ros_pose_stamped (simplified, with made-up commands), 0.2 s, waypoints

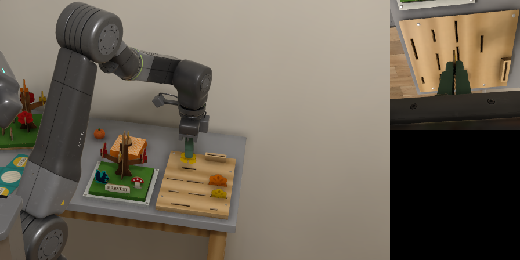R 479 -284 104, 1 0 -100, 100 -1 1, 2. Base. Camera -857 -395 1102, 82 6 -57, 12 -99 6
pose: {position: {x: 0.4795, y: -0.2842, z: 0.1039}, orientation: {x: 0.712, y: 0.702, z: 0.001, w: 0.003}}
gripper: {position: 0.0020}
base: {forward: 0.0000, left: 0.0000, turn_left: 0.000}

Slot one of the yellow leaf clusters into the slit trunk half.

pose: {position: {x: 0.4671, y: -0.2452, z: 0.1386}, orientation: {x: 0.713, y: 0.702, z: 0.001, w: 0.001}}
gripper: {position: 0.0000}
base: {forward: 0.0000, left: 0.0001, turn_left: 0.000}
